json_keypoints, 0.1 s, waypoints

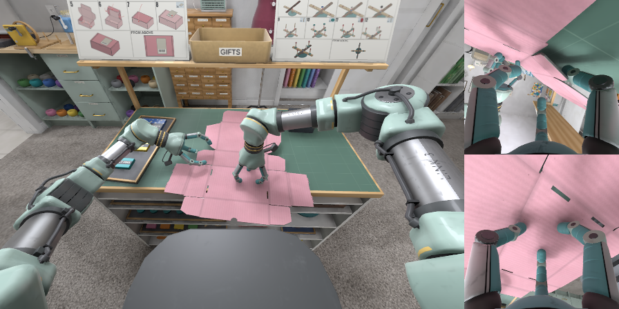R 496 -62 18, 0 2 -100, -100 7 0, 58, tips 0 -37 147, 32 19 146, -32 18 146. L 591 115 50, 8 -86 -50, 59 44 -67, 74, tips 0 45 147, 39 -23 147, -39 -22 147. Base. Head 0 46. Camera 102 2 545, 69 0 -72, 0 -100 0
{"right": {"points": [496.4, -65.0, 137.7, 535.0, -65.1, 17.5, 457.2, -59.7, 17.9], "thumb": [0.0, -36.8, 146.7], "index": [32.3, 18.8, 146.1], "middle": [-32.0, 18.1, 146.4]}, "left": {"points": [581.2, 218.9, 109.4, 619.1, 136.3, 18.0, 563.1, 94.4, 81.1], "thumb": [0.0, 45.3, 147.3], "index": [39.2, -22.8, 147.0], "middle": [-38.7, -22.3, 146.7]}, "base": [0.0, 0.0, 0.000], "head": [0.001, 0.803]}

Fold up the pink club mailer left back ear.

{"right": {"points": [494.7, -70.6, 121.5, 536.5, -65.9, 2.1, 455.8, -60.8, 1.4], "thumb": [0.0, -37.5, 147.1], "index": [37.0, 17.6, 150.3], "middle": [-31.5, 18.1, 146.7]}, "left": {"points": [561.7, 218.9, 129.5, 598.9, 136.1, 38.1, 543.4, 94.6, 101.0], "thumb": [0.0, 45.2, 146.3], "index": [39.4, -23.0, 147.0], "middle": [-38.7, -22.1, 146.8]}, "base": [0.0, 0.4, 0.000]}
